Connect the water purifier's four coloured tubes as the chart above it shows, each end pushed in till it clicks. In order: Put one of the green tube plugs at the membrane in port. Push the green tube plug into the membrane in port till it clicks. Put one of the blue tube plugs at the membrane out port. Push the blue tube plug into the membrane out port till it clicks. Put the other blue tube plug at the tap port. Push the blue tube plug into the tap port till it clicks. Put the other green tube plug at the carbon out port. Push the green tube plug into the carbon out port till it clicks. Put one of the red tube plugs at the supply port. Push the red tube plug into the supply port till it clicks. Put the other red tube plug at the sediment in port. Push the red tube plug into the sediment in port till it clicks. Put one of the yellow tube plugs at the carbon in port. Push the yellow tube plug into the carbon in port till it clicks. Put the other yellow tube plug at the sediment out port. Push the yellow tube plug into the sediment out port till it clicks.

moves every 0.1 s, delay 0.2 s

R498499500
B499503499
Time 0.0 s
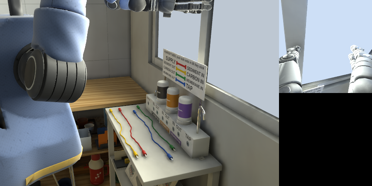C519 R560507523600507496497481402152t500408677i515590678m485590678e461418460

B497511497
B493522494
R495497503 B490532490
B487541487
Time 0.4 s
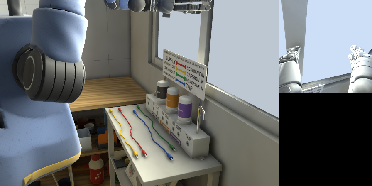C519 R558507524600507495496482402152t500408677i515590678m485590678e456418462

B485549486
B483556484
B482560482
B481562482
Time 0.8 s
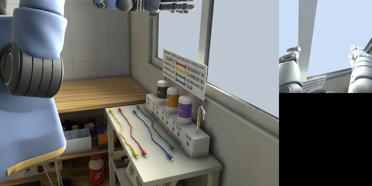C519 R542506530599507490492481402152t500408677i515590678m485590678e439418473

B481563482
B482560482
B482557483
B484552485
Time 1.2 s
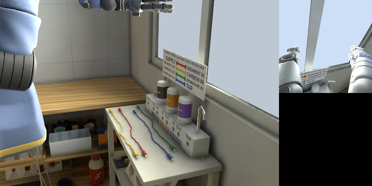C519 R524506538599506485486481403152t500408677i515590678m485590678e419418486

B487544487
B489535490
B492525493
B496514496
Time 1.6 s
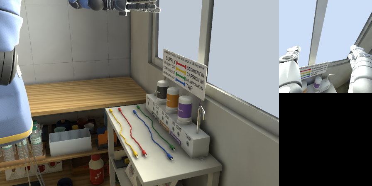C519 R512506545598506481483481403152t500408677i515590678m485590678e406418495

hold
hold
hold
hold
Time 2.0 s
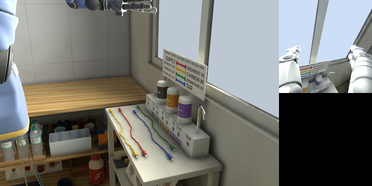C519 R509507547598507480482481403152t500408677i515590678m485590678e401418500

hold
hold
hold
hold
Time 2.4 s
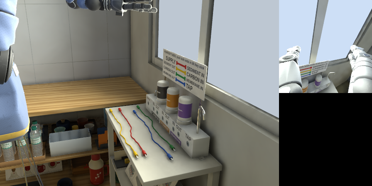C519 R509506546598507480482481403152t500408677i515590678m485590678e401418500

hold
hold
hold
hold
hold
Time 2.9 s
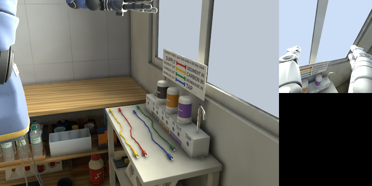C519 R509506546598507480482481403152t500408677i515590678m485590678e401418499

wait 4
R496507503505503502500t500507500i500493500m500493500
R494516505510506505500t500512500i500488500m500488500e508505510
R492526508515510507500t500511500i500489500m500489500e499506516
R490534510520512510500t500509499i500490499m500490499e497507518
R488539512523514511500t500507499i500489499m500489499e513507510
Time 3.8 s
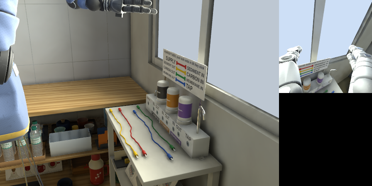C519 R508510547597512477478488403145t500415677i515583679m485583679e402419501

R489540511524515512500t500506500i500489500m500489500e531507500
R491542509524515513500t500506500i500488500m500488500e540508493
R491542509525515513500t500507500i500488500m500488500e544508487
R490541509525515513500t500508500i500488500m500488500e547508482
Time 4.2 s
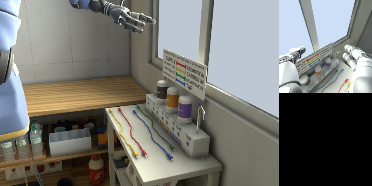C519 R504528551587535466459515410121t500426677i515569678m485569678e407422506

R489540509524514513500t500508500i500488500m500488500
R490538509523513512500t500509500i500488499m500488499
R491536508521513511500t500509500i500488494m500488494
R491536507522513511500t500509500i500488489m500488489e560521468
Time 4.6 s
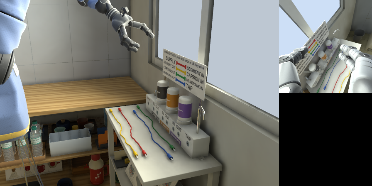C519 R499550556568566467433537435095t500436677i515553678m485553678e431427497

R490540508524513512500t500510500i500487484m500487484e565526460
R491542507525514512500t500510499i500489488m500489488e561529458
R490543508525515512500t500512492i500490493m500490493e559533456
R489542508525514513500t500512487i500490498m500490498e557537454
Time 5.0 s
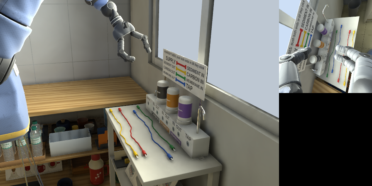C519 R496568559550584481416542465066t500447677i515535664m485535664e456437482

R490543508525514513500t500512484i500489499m500489499e556541451
R490540507524513511500t500511489i500495500m500495500
R491534505521511509500t500508494i500496500m500496500
R492527505517509508500t500507498i500498500m500498500
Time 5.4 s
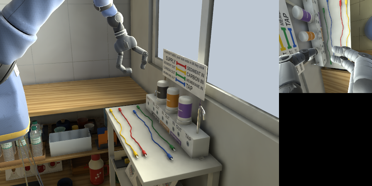C519 R491587564533594505405533500037t500464662i515523660m485523660e478453464

R494519504513506506500t500505500
R496511502508503503500t500505501e514518482
Rt500503500e506507491
R498499501t500506498i500496498m500496498
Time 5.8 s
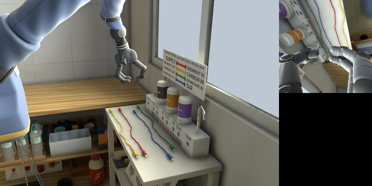C519 R489598566525594521404522517027t500472658i515521660m485521660e487463455

Rt500502500i500499500m500499500
Rt500505498i500496498m500496498
Rt500499501i500501501m500501501
Rt500501501i500502501m500502501
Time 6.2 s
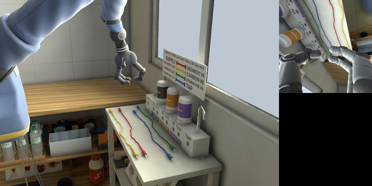C519 R489599566525594524404521518020t500477658i515519659m485519659e488464454

R497498501500500500500
hold
hold
R500499499500501500500t500499500i500501500m500501500
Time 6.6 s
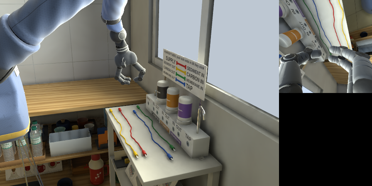C519 R488599566524594524404520518020t500478659i515520660m485520660e488464453

R505503493499504501500t500491500i500509500m500509500
R511507485498508501500t500484503i500517505m500517505
R518513476497512502500t500482511i500524518m500524518e505508490
R524517469497516503500t500481517i500520517m500520517e513520483
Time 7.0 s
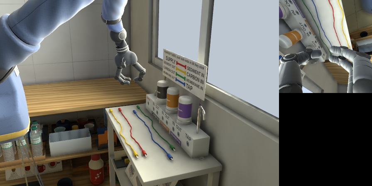C519 R490600563524594522404520522029t500473659i515525660m485525660e489465452

R528519463496519503500i500511510m500511510e520531478
R530520461495520502500i500504503m500504503e519530480
R530521461495520502500e519535480
R530520462495520502500e517533481
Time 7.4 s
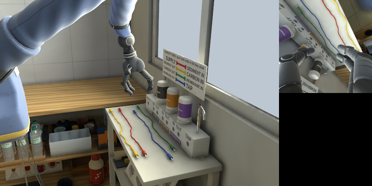C519 R500607551524596513411517541073t500453675i515548677m485548677e493472446

R530520462495520503500t500499500e511524485
R530520462495520503500t500499500e507517488
R530520462495520502500
R530520461495520502500
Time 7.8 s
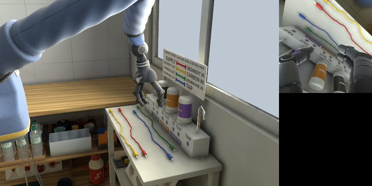C519 R514617533521598500426516565076t500451677i515549678m485549678e499485437

R530521461495520502500
R529523463495520502500e507519495
R523525471495517502500e508519501
R516525480496514502500e509520505
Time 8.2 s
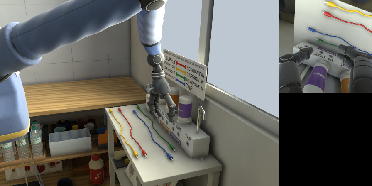C519 R527626516515598487448518584077t500450677i515549678m485549678e502493431

R509523489497511501500e508518508
R503518496498508500500e506514509
R499509499
hold
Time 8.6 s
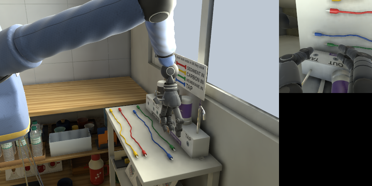C519 R535638506507598480468522592077t500450677i515549678m485549678e505500432

hold
hold
hold
R499499501
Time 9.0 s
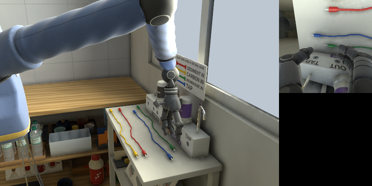C519 R535641505507597479471522593077t500450677i515549678m485549678e506501433

hold
R499498501
R499498501
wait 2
R499506501
R499514501500499500500
R499519500500498500500
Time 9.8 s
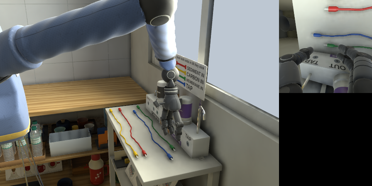C519 R535641505507597479470522593077t500450677i515549678m485549678e506502433

R499520500500498500500
R499518500
R499514500
R498510500e503508504
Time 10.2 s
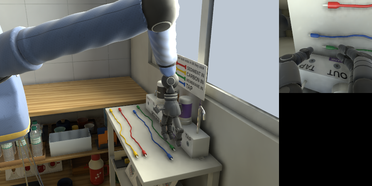C519 R536650506507597479468522592077t500450677i515549678m485549678e508508435

R498506501e502504504
R495502500
R491500498
R487500496
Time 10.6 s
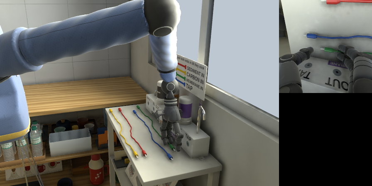C519 R536654506507597479468522592077t500450677i515549678m485549678e509509436

R484500494
R482500494
R482499495
R485499496
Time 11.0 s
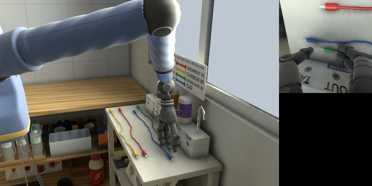C519 R531654504507598479468522592076t500450677i515548678m485548678e509509433

R490499497
R502500501e501501506
R512500505
R511499505
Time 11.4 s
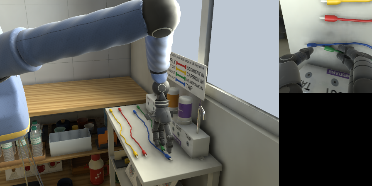C519 R525654502507598479468522592076t500450677i515548678m485548678e508509431

Rm500501500
hold
hold
R498489500t500507492i500492490m500492490
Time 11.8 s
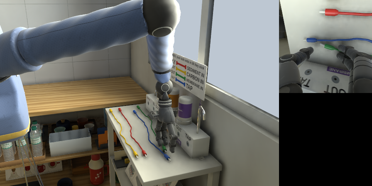C519 R529654504507598479468522592076t500450677i515548678m485548678e509509433

R498479500500502499500t500511487i500488485m500488485
R497478500501512499500t500513484i500487484m500487484
R496484499503523499500t500511488i500489490m500489490e498500489
R497489498504529498500t500507494i500490496m500490496e498503485
